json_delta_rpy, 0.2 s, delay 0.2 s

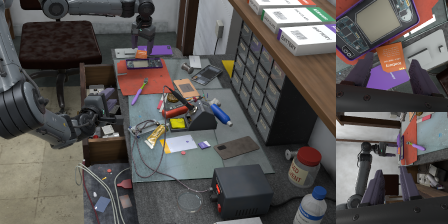R 343 -100 135, 48 87 -12, 17 -23 -96, 30. L 518 379 44, -2 10 -100, -76 64 8, 67. Base. Camera 273 -1177 902, 19 77 -61, 98 -19 7

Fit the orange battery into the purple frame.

{"left": {"position": {"x": 0.0, "y": -0.2, "z": -0.3}, "rotation": {"roll": -0.1, "pitch": -0.7, "yaw": 5.7}}}
